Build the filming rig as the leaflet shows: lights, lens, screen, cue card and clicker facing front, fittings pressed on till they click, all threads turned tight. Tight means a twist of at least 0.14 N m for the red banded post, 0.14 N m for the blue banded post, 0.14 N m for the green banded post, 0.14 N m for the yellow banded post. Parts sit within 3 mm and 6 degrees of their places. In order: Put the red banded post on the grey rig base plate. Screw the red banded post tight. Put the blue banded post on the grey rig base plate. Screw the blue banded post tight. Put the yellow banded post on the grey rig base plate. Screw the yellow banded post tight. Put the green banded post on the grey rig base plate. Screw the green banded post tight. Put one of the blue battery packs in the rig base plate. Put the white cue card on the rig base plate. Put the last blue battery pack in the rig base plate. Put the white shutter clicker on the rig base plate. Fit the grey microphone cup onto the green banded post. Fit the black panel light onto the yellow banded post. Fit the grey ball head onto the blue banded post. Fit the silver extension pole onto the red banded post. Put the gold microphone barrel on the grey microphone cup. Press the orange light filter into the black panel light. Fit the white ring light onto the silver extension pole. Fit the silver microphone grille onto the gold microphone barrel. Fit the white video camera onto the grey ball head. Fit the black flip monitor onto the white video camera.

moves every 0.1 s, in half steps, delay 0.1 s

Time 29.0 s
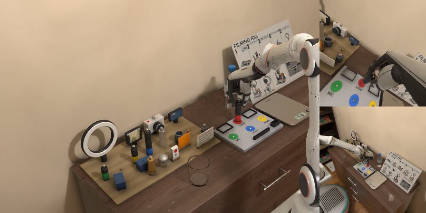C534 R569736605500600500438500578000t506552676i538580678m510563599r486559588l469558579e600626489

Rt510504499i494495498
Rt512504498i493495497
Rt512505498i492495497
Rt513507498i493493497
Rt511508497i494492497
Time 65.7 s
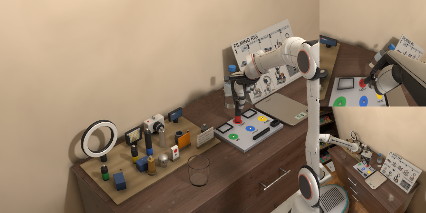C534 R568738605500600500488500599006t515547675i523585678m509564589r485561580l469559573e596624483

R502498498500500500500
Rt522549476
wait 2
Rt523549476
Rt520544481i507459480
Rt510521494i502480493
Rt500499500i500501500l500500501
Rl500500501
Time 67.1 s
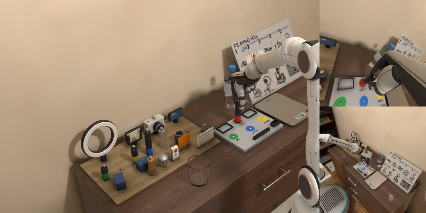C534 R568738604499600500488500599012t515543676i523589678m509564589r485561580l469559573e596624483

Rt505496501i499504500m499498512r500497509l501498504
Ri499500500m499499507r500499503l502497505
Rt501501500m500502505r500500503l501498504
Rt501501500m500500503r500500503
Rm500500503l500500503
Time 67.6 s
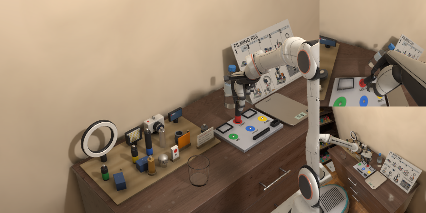C534 R568738604499600500488500599021t521537677i522597678m509562601r486557588l470555581e596624483

Rm500499504r500500503
Rr500500503l500501502
R500490498
R500476498
R500458500
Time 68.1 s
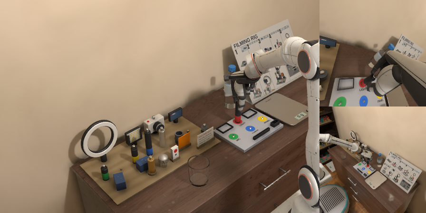C534 R568736604499600500488500599020t521538677i522596678m509562605r486557594l469556585e596624482

R500444498
R485440491500496500500
R462444481500494500500
R435458469500490500500
R414472459500486500500t500499500i500501500
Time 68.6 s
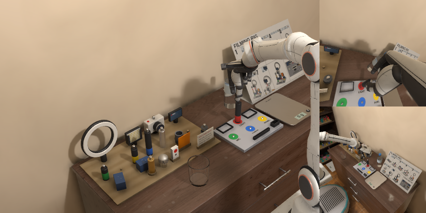C534 R563722602499600501485499599020t521538677i522596678m509562605r486557594l469556585e597622476

R406484453498484500500t500495500i500504500
R402490454498484500500
R402494456498482500500
R400496454498482500500
R402496454500484502500
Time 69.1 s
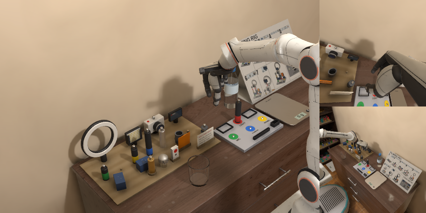C534 R537719591501600500470500596027t521533677i522600678m509562605r486557594l469556585e594621472

R402494454500484502500
R404494453498484502500
R404494453498484502500t500501500i499499500
R406494455498484502500
R402494454500482502500i500499500
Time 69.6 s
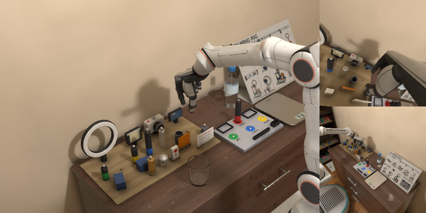C534 R510718579501600500457500590026t521533677i521600678m509562605r486557594l469556585e589622472

R402496454500482502500
R404496453498484502500
R404500455498484502500
R404506455500484502500
R421518462500486502500
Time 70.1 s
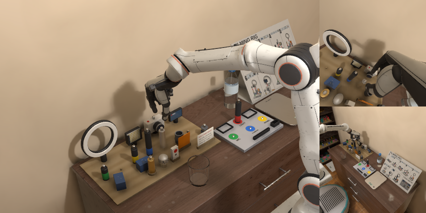C534 R483717567501600500443501582026t521534677i522599678m509562605r486557594l469556585e580625475

R441532471500490502500
R471536484
R492528495498498504500
R502514500
R504506502500500502500
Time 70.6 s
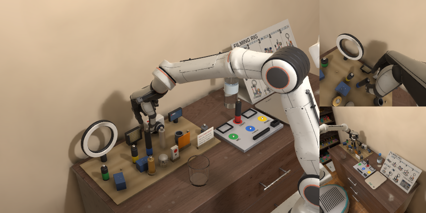C534 R471725562501600500438501578025t521534677i522599678m509562605r486557594l469556585e573628477

hold
hold
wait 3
R504498502
hold
hold
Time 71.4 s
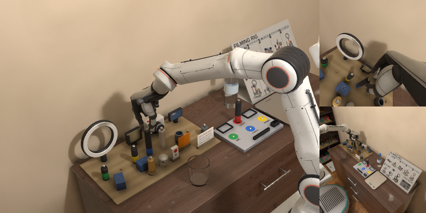C534 R472726562501600500438500579025t521534677i522599678m509562605r486557594l469556585e573628478

R504498500
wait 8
R504508498t500503499i500497499
R504520496t501509498i501491498m500500497r500500498l501500498
R504532496500498500500t500503500i500497500m499500500r499500500l501500500
R504536498t501508499i501492499m500500498r500500497l501500498
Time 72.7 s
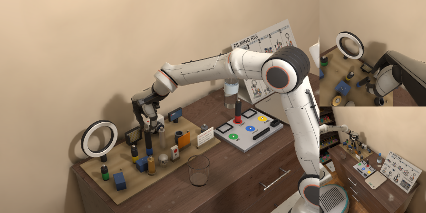C534 R472728562501600500438500579020t521537676i522596677m509562605r486557593l470556584e572628478

R504532498t500497501i499503501m500500502r500500501l500500501
R504524498
R502510500500500502500t499495501
hold
hold
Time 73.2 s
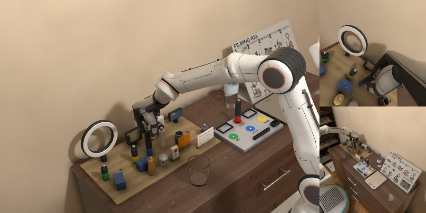C534 R472736561500600500437500578020t522537676i522596678m509562605r486557594l470556585e571629479

Rt500503500i500497500
Rt500506500i500495500
hold
Rt500505500i500495500
Rt500504500i500495500
Rt500504500i500495500
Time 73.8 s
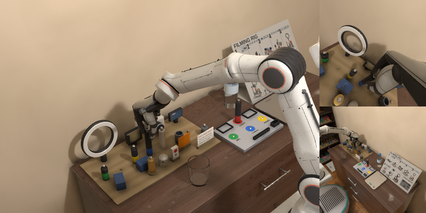C534 R472736561500600500437500578012t522543677i522591678m509562605r486557594l470556585e571629479

Rt500499500i500497500
Rt500507498i501492498m500500499r500500499l501500499
Rt501515495i502485495m500500495r500500496l501500496
Rt502522493i503480493
Rm500500495r500500496l501501496
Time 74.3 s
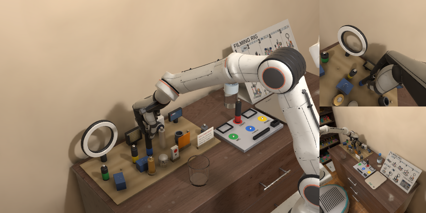C534 R472736561500600500437500578008t522545676i522587678m509562602r486557591l470556582e571629479

Rt502521494i503480493m500500495r500500496l501501496
Rr500500496
Rm500500496r500501496l500501497
Rm500500496r500501496l500501497
R502496500
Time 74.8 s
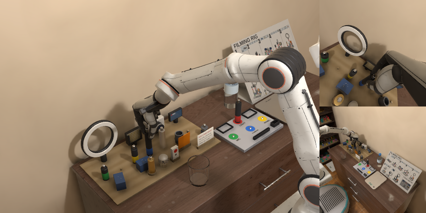C534 R472736561500600500437500578008t522545676i522587678m509562596r486557585l470557577e571629479

R502484500m500500496r499501496l500501497
R504470500m500500496l500501497
R514448499
R530434496498502500500m500502498r500502499l500501499
R556426496498504500500
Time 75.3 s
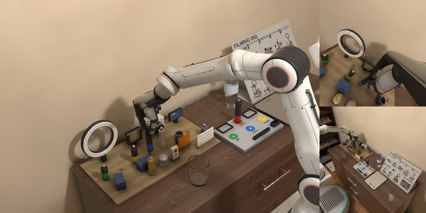C534 R474728561500600500438500578008t522546676i522587678m510562590r486558581l469559573e573628478

R578432496498506498500
R594440503498506498500r499502499
R603450510498508498500
R606468520498508498500
R607480528498508498500
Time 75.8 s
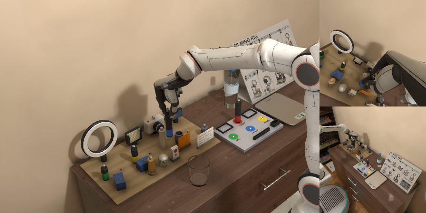C534 R496712562499600499443501582008t522546676i522587678m510564589r485561580l469560572e589621468

R609492533498508498500
R609498537500506498500
R609504537500506498500
R607506538500508498500
R607508538502508498500
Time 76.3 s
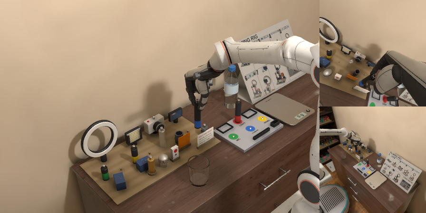C534 R525711571499600498448501585008t522546676i522587678m510564589r485561580l469560572e598620461

R607508538502508498500
R605512536500508498500
R603514538500506498500
R603518538502506496500
R603520538502508496500
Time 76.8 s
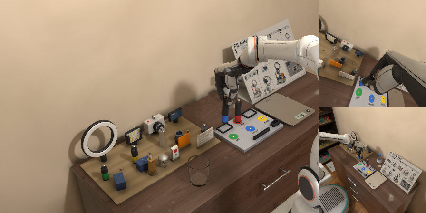C534 R554714581499600499454501589008t522546676i522587678m510564589r485561580l469560572e601620459

R601526538502508498500
R595532537502508498500
R579544530
R554550520500504498500
R527544510
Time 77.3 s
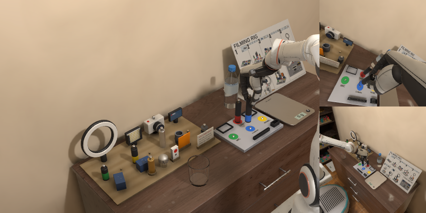C534 R578724590499600499459500591008t522546676i522587678m510564589r485561580l469560572e602620465

R508528501
R500512498
R500502498502500498500
hold
hold
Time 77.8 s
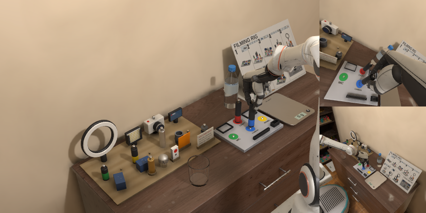C534 R580729591500600499460501592008t522546676i522587678m510564589r485561580l469560572e602621469

hold
hold
R498500498
R496500498
hold
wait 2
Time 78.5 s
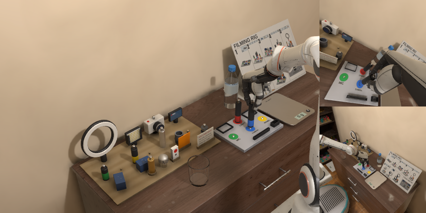C534 R580729590500600499460501592008t522546676i522587678m510564589r485561580l469560572e602621469

hold
hold
hold
R502502498
R502508498502500502500
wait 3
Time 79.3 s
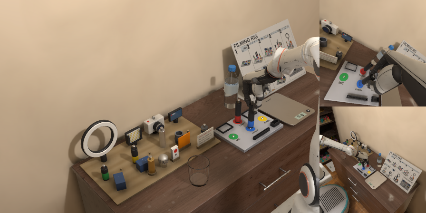C534 R580731590499600500460499592008t522546676i522587678m510564589r485561580l469560572e602621469

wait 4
R500500498
R500502498
R500506500
R500508500
R500508498t501521494
R500504498
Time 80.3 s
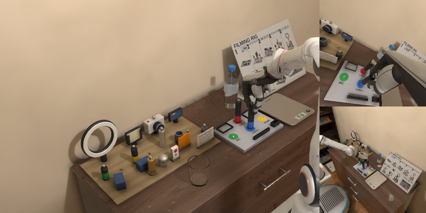C534 R580732590499600500460500592009t522545676i522587678m510564589r485561580l469560572e602621470

R500498500
hold
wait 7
Rt501503499i501497499m500500502r500499501l500500501
Rt500496500i500504500m500500503r500499503l500499502
Rt498496500i502504500m500499504r500499503l501499503
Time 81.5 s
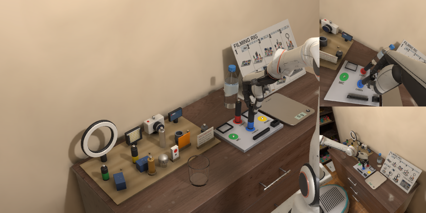C534 R580732590499600500460500592009t522545676i522587678m510564590r485561580l469560573e602621470

Rt492498500i507502500m500499504r500500503l501499503
Rt485503500i513497500r500500503l501500503
R502500498t484508500i515493500m500500503
Rt489509500i510492500r500500502l501500502
Rt498509499i503492499
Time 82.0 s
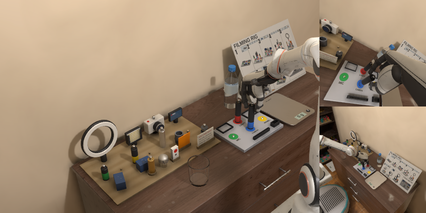C534 R580732591499600500460500592009t507545677i536587678m510563595r486560585l469559577e602621470

R500498498t505509499i497491498m500500501r500499501
Rt508509499i495491498m500500501r500499501
Rt507505500i495494498l500500501
Rt508504500m500500501r500500501
Rt509504500i495495498
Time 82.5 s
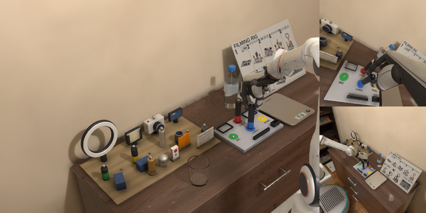C534 R580732590499600500460499592000t505553676i537580678m510563597r486559587l469558578e602621470

Rt510504499i494495498m500500501
Rt511504498i493495497
Rt512505498i493495497
Rt512506498i493494497
Rt511507498i494492498r500500501
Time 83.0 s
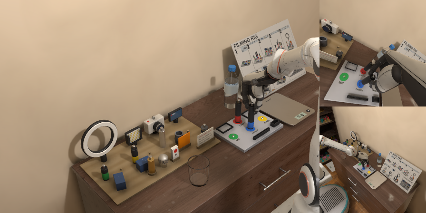C534 R580732591499600500460499592006t512547677i529585678m510563598r486559587l469558579e602621470

Rt510508498m500500501
Rt505499500i498500500
Rt503496499i500504499
Rt501496499l501499501
Rt495498500i505502500
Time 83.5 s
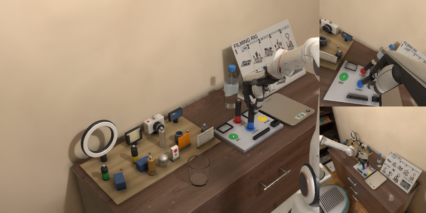C534 R580732591499600500460499592011t521543677i522588678m510563599r486559588l469558579e602621470

Rt488502500i511499500
Rt484507500i515494500
Rt486509500i513492500
Rt494509500i506492500
Rt502509500i499491499
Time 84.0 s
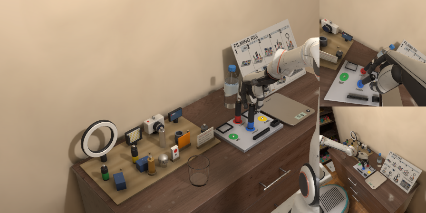C534 R580732590499600500460499592006t505547677i538585678m510563599r486559588l469557580e602621470

Rt507509499i494490498
Rt508506499i495493498
Rt508504499i496495498
Rt509504500i496495498
Rt510504499i495496497
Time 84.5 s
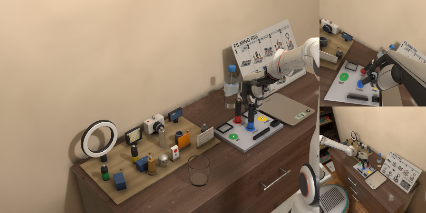C534 R580732590499600500460499592000t506552676i537580678m510563599r486559588l469557580e602621470

Rt510504498i493496497
Rt512505498i493495497
Rt512506498i493494498
Rt511507498i494493498
Rt510508498i495492498
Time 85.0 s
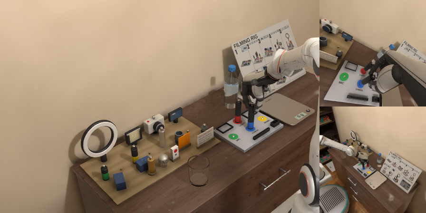C534 R580732591499600500460499592007t514546677i528586678m510563599r486559588l469557580e602621470

Rt505500500i497500500
Rt503498499i499502499
Rt502496499i500504499
Rt498497499i502503499
Rt491500500i509500500
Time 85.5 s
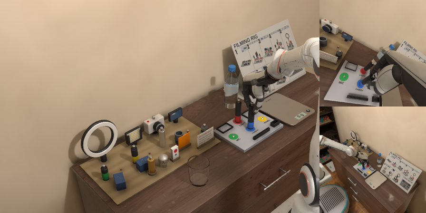C534 R580732590499600500460499592012t521543676i522589678m510563599r486559588l469557580e602621470

Rt485505500i514496500
Rt484508500i514492500
Rt490509500i508492500
Rt499509500i501492499
Rt506509500i496491499
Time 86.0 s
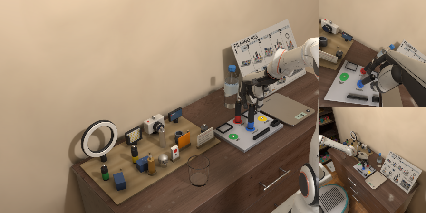C534 R580732590499600500460499592004t503548676i539584678m510563599r486559588l469557580e602621470

Rt508509499i495491498
Rt508505500i496494499
Rt508504500i496495498
Rt509504499i495495497
Rt510504498i494495497
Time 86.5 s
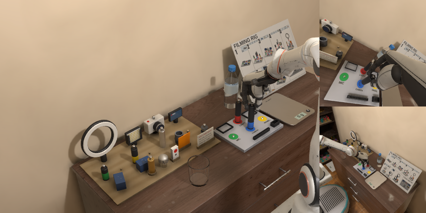C534 R580732590499600500460499592000t506552677i536581679m510563599r486559588l469557580e602621470

Rt511504498i493495497
Rt512505498i493494497
Rt512506498i493494497
Rt511508498i495492498
Rt509509498i497492498
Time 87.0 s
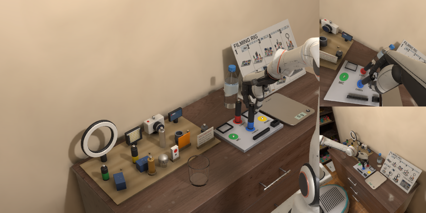C534 R580732591499600500460499592008t515546677i526586678m510563599r486559588l469557580e602621470

Rt504499500i498501500
Rt502496499i499504499
Rt500496499i501504499
R500500498t494498500i506502500
Rt487502500i512498500
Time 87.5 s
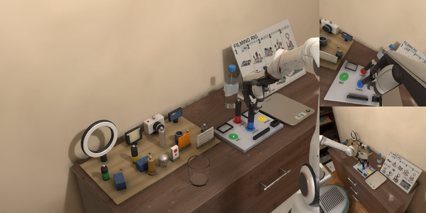C534 R580732590499600500460499592013t521542676i522590677m510563599r486559588l469557580e602621470

Rt484507500i515493500
Rt488509500i512491500
Rt496509500i505492500
Rt504509500i498491499
Rt507510499i494491498
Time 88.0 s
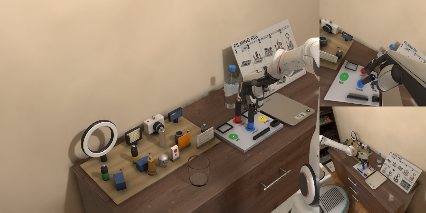C534 R580732590499600500460499592002t503550677i540582678m510563599r486559588l469557580e602621470

Rt508506499i495494498
Rt508505499
Rt509504499i496495498
Rt509504499i494495498
Rt510504499i493495498
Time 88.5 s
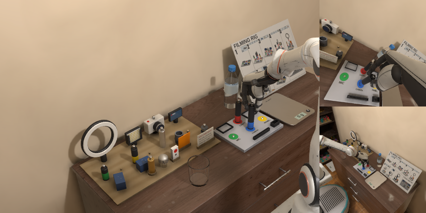C534 R580732590499600500460499592000t507551676i536581678m510563599r486559588l469557580e602621470

Rt512505498i493495497
Rt512506498i493494497
Rt511508498i494493497
Rt510509497i496492497
Rt504500499i497500499
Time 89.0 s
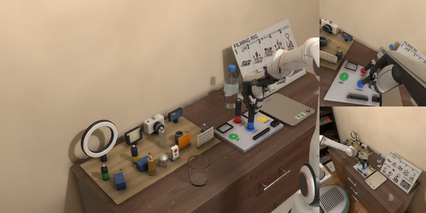C534 R580732591499600500460499592008t517545677i525587678m510563599r486559588l469557580e602621470

Rt502497500i499503500
Rt501496500i500504500
Rt497497500i504502500
Rt490500500i510499500
Rt484506500i514495500
